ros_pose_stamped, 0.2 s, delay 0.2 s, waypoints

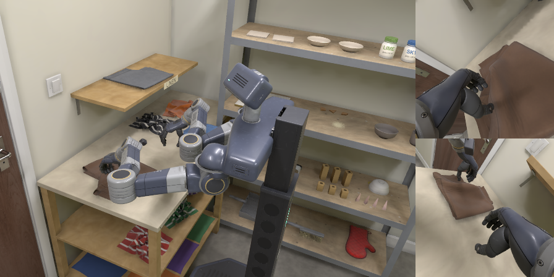R 453 -173 934, 8 4 -100, 89 45 9, 50, tips 15 14 125, 21 79 126, 4 79 125, -13 80 122, -27 82 110. L 600 84 871, 8 -2 -100, -98 18 -8, 42, tips 15 -19 124, 21 -75 125, 4 -75 125, -13 -76 122, -28 -78 109. Base. Camera -247 1123 1837, 32 -80 -50, -91 -41 7
right_pose: {position: {x: 0.4530, y: -0.1734, z: 0.9340}, orientation: {x: 0.524, y: 0.851, z: 0.037, w: 0.023}}
right_gripper: {position: 0.0500}
right_thumb: {thumb_x: 0.0147, thumb_y: 0.0143, thumb_z: 0.1246}
right_index: {index_x: 0.0207, index_y: 0.0793, index_z: 0.1258}
right_middle: {middle_x: 0.0036, middle_y: 0.0791, middle_z: 0.1253}
right_ring: {ring_x: -0.0127, ring_y: 0.0795, ring_z: 0.1217}
right_little: {little_x: -0.0274, little_y: 0.0816, little_z: 0.1096}
left_pose: {position: {x: 0.6000, y: 0.0836, z: 0.8713}, orientation: {x: -0.641, y: 0.767, z: -0.032, w: 0.023}}
left_gripper: {position: 0.0415}
left_thumb: {thumb_x: 0.0149, thumb_y: -0.0186, thumb_z: 0.1242}
left_index: {index_x: 0.0210, index_y: -0.0750, index_z: 0.1252}
left_middle: {middle_x: 0.0037, middle_y: -0.0753, middle_z: 0.1250}
left_ring: {ring_x: -0.0126, ring_y: -0.0761, ring_z: 0.1216}
left_little: {little_x: -0.0276, little_y: -0.0778, little_z: 0.1090}
base: {forward: 0.0000, left: 0.0000, turn_left: 0.000}

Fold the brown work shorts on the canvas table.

right_pose: {position: {x: 0.4528, y: -0.1731, z: 0.9340}, orientation: {x: 0.523, y: 0.851, z: 0.037, w: 0.022}}
right_gripper: {position: 0.0497}
right_thumb: {thumb_x: 0.0150, thumb_y: 0.0146, thumb_z: 0.1246}
right_index: {index_x: 0.0207, index_y: 0.0795, index_z: 0.1258}
right_middle: {middle_x: 0.0037, middle_y: 0.0792, middle_z: 0.1253}
right_ring: {ring_x: -0.0126, ring_y: 0.0790, ring_z: 0.1217}
right_little: {little_x: -0.0273, little_y: 0.0818, little_z: 0.1096}
left_pose: {position: {x: 0.6009, y: 0.0817, z: 0.8373}, orientation: {x: -0.644, y: 0.764, z: -0.031, w: 0.023}}
left_gripper: {position: 0.0412}
left_thumb: {thumb_x: 0.0145, thumb_y: -0.0185, thumb_z: 0.1244}
left_index: {index_x: 0.0210, index_y: -0.0747, index_z: 0.1252}
left_middle: {middle_x: 0.0037, middle_y: -0.0744, middle_z: 0.1249}
left_ring: {ring_x: -0.0126, ring_y: -0.0755, ring_z: 0.1215}
left_little: {little_x: -0.0276, little_y: -0.0776, little_z: 0.1090}
base: {forward: 0.0001, left: -0.0004, turn_left: 0.000}
